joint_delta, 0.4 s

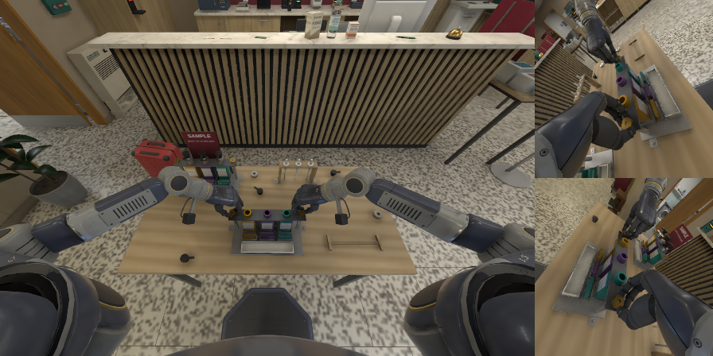R joints 63 68 -105 104 85 -50 -36, 412 -127 143, 1 0 -100, 28 96 0, 6, tips 13 36 123, 23 64 125, 5 50 120, -10 43 56, -22 42 51. L joints 63 68 -104 103 89 -52 -43, 408 130 143, 1 0 -100, -21 98 0, 12, tips 22 -35 124, 24 -65 126, 5 -59 125, -10 -43 56, -22 -41 51. Torso joints 651. Base. Head 0 52. Camera 114 0 725, 61 0 -79, 0 -100 0

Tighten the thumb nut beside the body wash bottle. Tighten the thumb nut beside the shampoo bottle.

R522496480546414527638494t517527487i498480492m500499500r500500500l500500500 L500501498505502497496488t487471486i497519494m501509496r500500500l500500500 B500500500
